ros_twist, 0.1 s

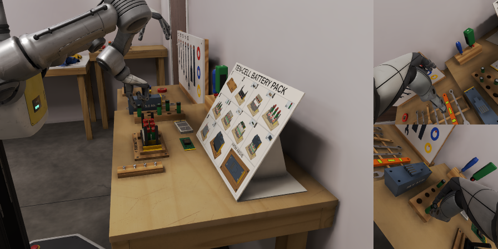R 461 174 71, 0 0 -100, 94 34 0, 4, tips 16 36 134, 17 64 135, 7 47 75, -11 43 67. L 560 368 325, 0 0 -100, -100 0 0, 104, tips 9 10 133, 25 -112 135, 6 -113 135, -11 -113 131. Base. Camera 419 -1038 448, 18 91 -36, 98 -21 -2

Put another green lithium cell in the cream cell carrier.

right_twist: {linear: {x: 0.000, y: 0.001, z: 0.070}, angular: {x: 0.00, y: 0.00, z: 0.00}}
right_gripper: {position: 0.000}
right_thumb: {thumb_x: 0.000, thumb_y: 0.000, thumb_z: 0.000}
right_index: {index_x: 0.000, index_y: 0.000, index_z: 0.000}
right_middle: {middle_x: 0.000, middle_y: 0.001, middle_z: -0.015}
right_ring: {ring_x: 0.000, ring_y: 0.010, ring_z: -0.018}
left_twist: {linear: {x: 0.000, y: 0.000, z: 0.000}, angular: {x: 0.00, y: 0.00, z: 0.00}}
left_gripper: {position: 0.104}
left_thumb: {thumb_x: 0.000, thumb_y: 0.000, thumb_z: 0.000}
left_index: {index_x: 0.000, index_y: 0.000, index_z: 0.000}
left_middle: {middle_x: 0.000, middle_y: 0.000, middle_z: 0.000}
left_ring: {ring_x: 0.000, ring_y: 0.000, ring_z: 0.000}
cmd_vel: {linear: {x: 0.000, y: 0.000}, angular: {z: 0.00}}
